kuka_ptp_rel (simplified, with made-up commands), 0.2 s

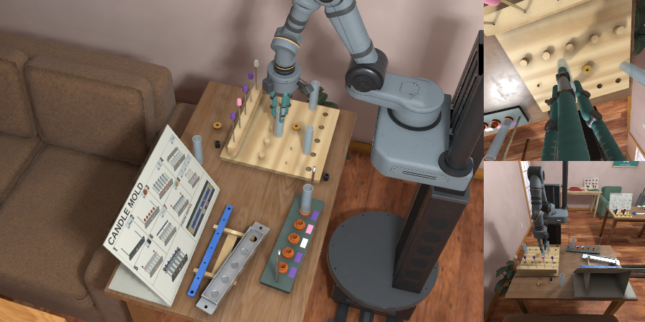R joints 7 -4 21 142 -4 19 -31, 456 -35 140, 1 0 -100, 38 -93 0, 28. Torso joints 795. Base. Camera 241 1234 1498, 16 -60 -78, -97 -25 -1

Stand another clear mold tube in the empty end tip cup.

PTP_REL {A1 -5.61, A2 -1.13, A3 -2.26, A4 2.67, A5 0.10, A6 -0.73, A7 5.72}
GRIP(19.2)
